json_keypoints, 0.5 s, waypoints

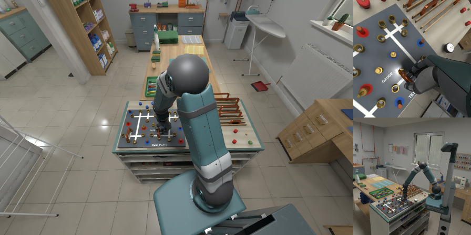R 479 90 86, 15 58 -80, -20 -77 -60, 11, tips 15 34 124, 24 60 125, 7 59 126. Base. Head -21 51. Camera 11 146 792, 58 -22 -78, -35 -94 0
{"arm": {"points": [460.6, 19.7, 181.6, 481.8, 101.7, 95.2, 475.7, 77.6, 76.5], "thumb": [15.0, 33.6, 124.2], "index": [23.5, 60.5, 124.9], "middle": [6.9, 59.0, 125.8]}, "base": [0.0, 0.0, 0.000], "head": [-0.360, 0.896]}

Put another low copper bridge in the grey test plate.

{"arm": {"points": [458.9, 19.4, 176.3, 478.4, 97.3, 86.5, 474.6, 81.8, 74.5], "thumb": [15.0, 39.3, 122.2], "index": [23.6, 57.7, 124.4], "middle": [6.2, 53.8, 123.5]}}
